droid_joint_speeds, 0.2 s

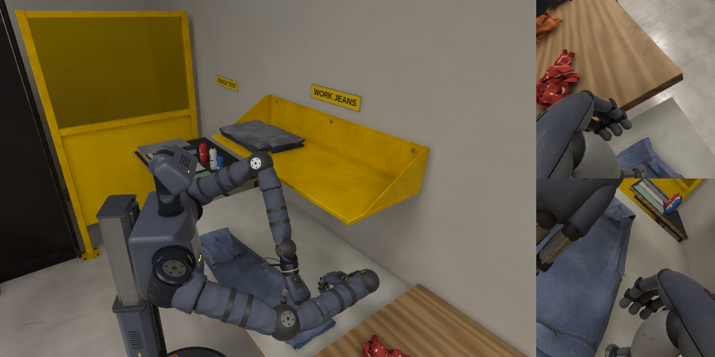R joints 70 16 -61 48 107 -94 -89, 583 -61 891, -9 15 -98, -48 86 18, 46, tips 15 16 124, 21 77 125, 4 77 125, -13 78 121, -28 79 109. L joints 123 -8 -142 102 -16 2 163, 429 -123 891, -18 -4 -98, -49 87 6, 45, tips 15 -17 124, 21 -77 125, 4 -77 125, -13 -78 121, -28 -80 109. Torso joints 661. Base. Camera 265 -940 1832, 9 89 -45, 99 -10 1

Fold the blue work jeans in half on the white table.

[-0.01, 0.03, 0.01, 0.06, 0.00, 0.01, 0.02, 0.52, 0.000, 0.000, 0.000, 0.000, 0.000, 0.000, 0.000, 0.000, 0.000, 0.000, 0.000, 0.000, 0.000, 0.000, 0.000, 0.02, -0.01, 0.00, 0.02, 0.01, -0.02, 0.01, 0.52, 0.000, 0.000, 0.000, 0.000, 0.000, 0.000, 0.000, 0.000, 0.000, 0.000, 0.000, 0.000, 0.000, 0.000, 0.000, 0.000, 0.081, 0.001, 0.07]
